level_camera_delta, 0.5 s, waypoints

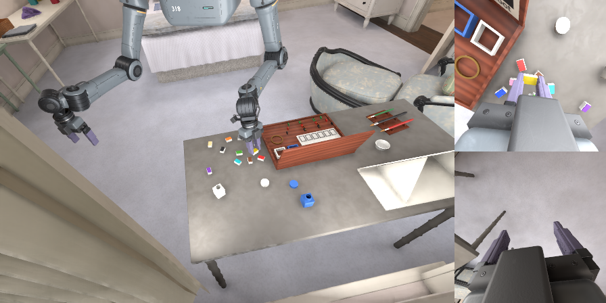R -682 622 649, 0 100 0, -97 0 23, 94. L 57 716 625, 14 97 -19, -80 -1 -61, 29. Base. Camera 789, -7 75 65, 100 9 0

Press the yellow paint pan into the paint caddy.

R500500500 L689493527500432500490 B500500500
